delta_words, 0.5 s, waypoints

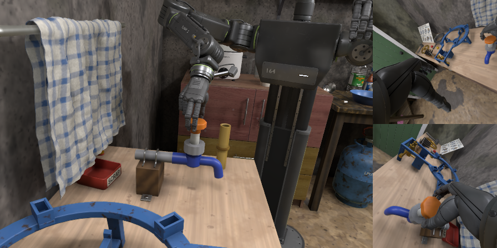R 42 253 665, 0 100 0, -35 0 -94, 61, tips 13 2 105, 20 75 105, 5 75 105, -9 34 55, -18 33 50. L 393 9 659, 0 100 0, 49 0 87, 81, tips 13 10 103, 18 -89 104, 3 -89 105, -11 -90 102, -24 -88 86. Base. Camera 1315, 2 36 93, 100 -6 0

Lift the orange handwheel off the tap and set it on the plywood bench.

R down 1 close 26t500521498i499486499m500486498r500500500l501500499 L right 0 B500500500
